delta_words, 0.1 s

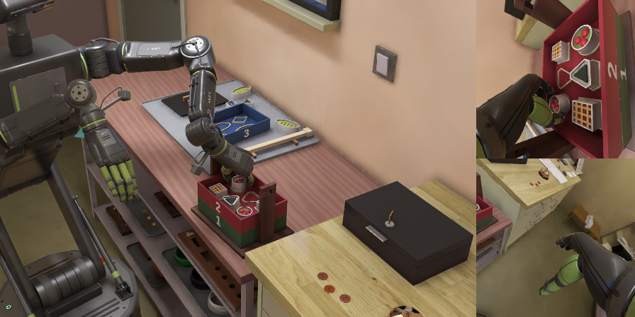R -276 834 1209, 0 100 0, 65 0 -76, 96, tips 15 -12 123, 21 106 124, 4 106 125, -13 107 122, -28 104 102. L 7 1015 1475, 3 90 42, -96 -9 25, 23, tips 14 -21 125, 15 -72 125, 6 -45 63, -10 -43 56, -22 -42 51. Base. Camera 1108, 0 54 84, 100 0 0

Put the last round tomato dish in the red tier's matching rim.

R right 0 L down 3 tipaway 0 close 15t501485497i502515497m500500500r500500500l500500500 B500500500
